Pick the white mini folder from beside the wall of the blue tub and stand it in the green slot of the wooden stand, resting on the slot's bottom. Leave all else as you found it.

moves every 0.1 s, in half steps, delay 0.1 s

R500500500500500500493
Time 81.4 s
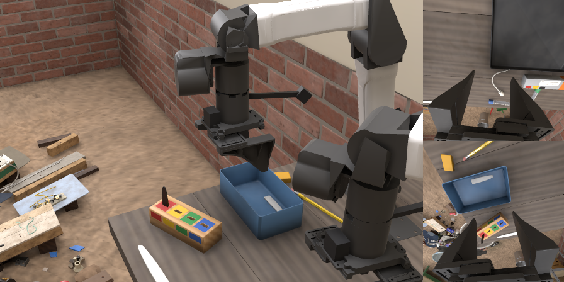C530 R517626446500600500533500406075 L557636375500600500534500406075

R505506505500484500500
R516514514498460500493
R524520521498442502500
R525524523496434501493
R525526523496432501500
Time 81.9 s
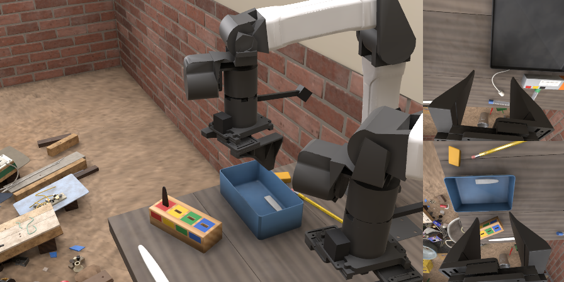C530 R521628449500600499558499418055 L557636375500600500534500406075

R526526521496432501493
R523524523498432502500
R523524523498432502493
R525524523496432501500
R525524523496432501494
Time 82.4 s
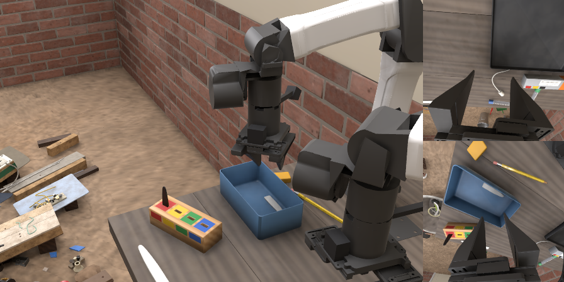C530 R526634455500600496592498462041 L557636375500600500534500406075

R525524523496434501500
R525526523496432501495
R526524521498436502500
R522520519498444502497
R518516514498454502500
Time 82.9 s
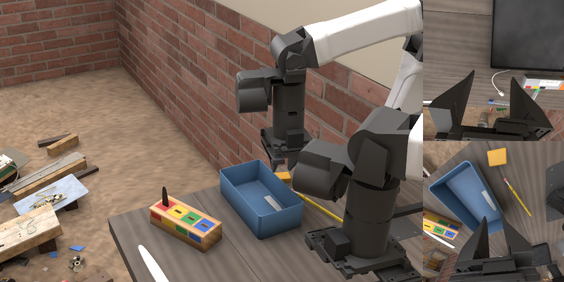C530 R533640460502600495599499515027 L557636375500600500534500406075

R513514512498464502500
R509510509498472502500
R507508505498480500500
R506506503498486500500
R502504502500492500500
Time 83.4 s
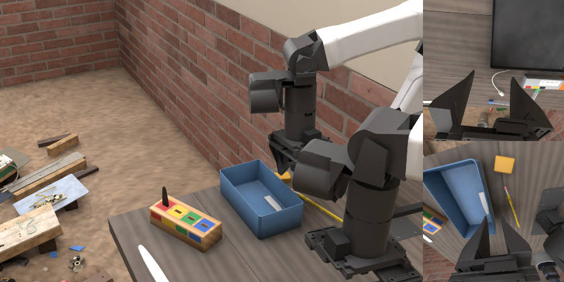C530 R536642463503600494592500539027 L557636375500600500534500406075

hold
R500500500500498500500
hold
hold
R495516491502504500497
R490532485504506500491
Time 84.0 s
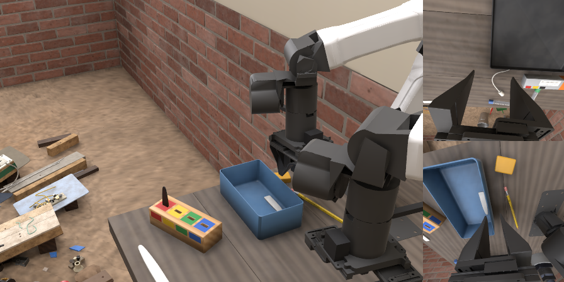C530 R536643463503600494591500541027 L557636375500600500534500406075

R490548487504506500500
R495554493502504502496
R500554498
R502550500
R502542502
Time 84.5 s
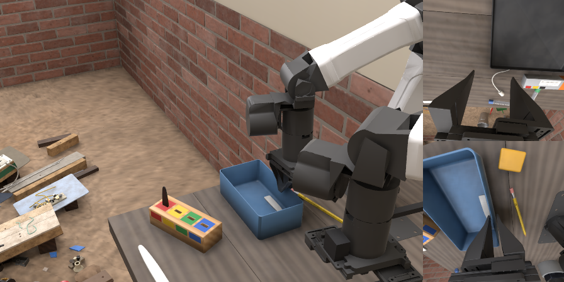C530 R534653461502600495592500538014 L557636375500600500534500406075

R502534502
R500522500
hold
hold
R500502502
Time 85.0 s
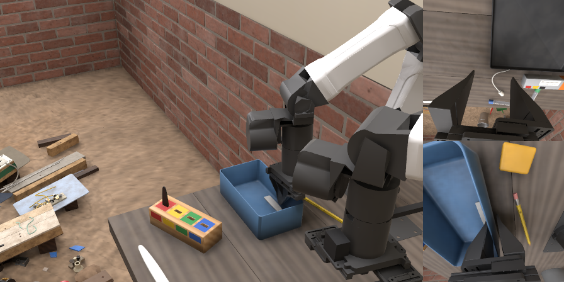C530 R534660461502600495593500538014 L557636375500600500534500406075

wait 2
R500500500500500500540
R500500500500500500540
R500500500502500500540
R500500500502500500526
hold
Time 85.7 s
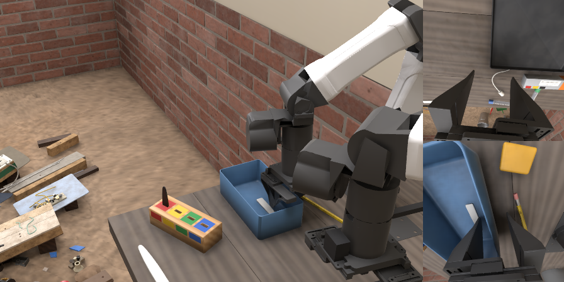C530 R534660461502600496593500538055 L557636375500600500534500406075

hold
R500498502
R498484500
R494466497500500500495
R488448497
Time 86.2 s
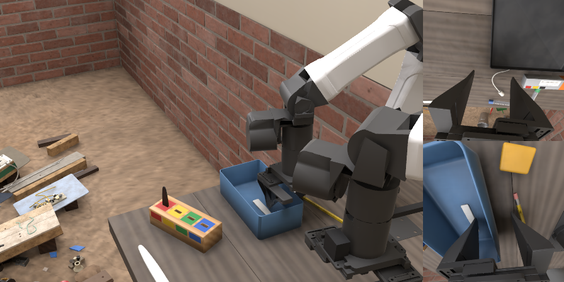C530 R534659461502600496593500538068 L557636375500600500534500406075

R485440494500500498490
R481442490498500498500
R478452485498500498487
R476466483496500500500
R476480483496500498491
